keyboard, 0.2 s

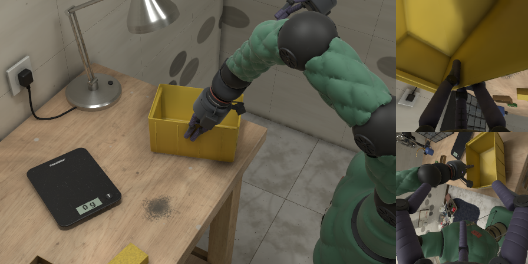R 232 749 1161, -73 53 -43, -25 37 89, 102. L 12 984 1024, -42 90 8, 70 38 -61, 7. Camera 1073, 2 69 72, 100 -3 0

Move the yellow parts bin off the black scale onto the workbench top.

L> a1 f1 s1 z40
